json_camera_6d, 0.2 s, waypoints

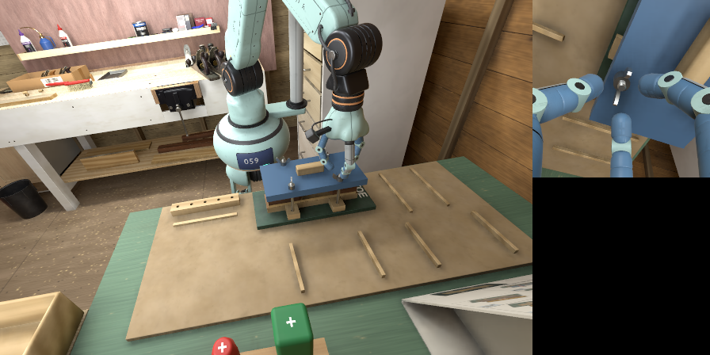R 177 -26 594, 11 79 61, -3 -61 79, 33, tips 0 -25 147, 21 12 147, -21 12 147. Base. Camera 522, -11 -79 -61
{"arm": {"position": [0.177, -0.026, 0.594], "rotation": [-0.994, 0.103, 0.043, -0.029, -0.610, 0.792], "gripper": 0.033, "thumb": [0.000, -0.025, 0.147], "index": [0.021, 0.012, 0.147], "middle": [-0.021, 0.012, 0.147]}, "base": [0.000, 0.000, 0.000]}

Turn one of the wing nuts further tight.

{"arm": {"position": [0.176, -0.021, 0.599], "rotation": [-0.989, 0.150, -0.014, -0.102, -0.598, 0.795], "gripper": 0.034, "thumb": [0.000, -0.025, 0.147], "index": [0.022, 0.012, 0.147], "middle": [-0.021, 0.013, 0.147]}, "base": [0.000, 0.000, 0.000]}
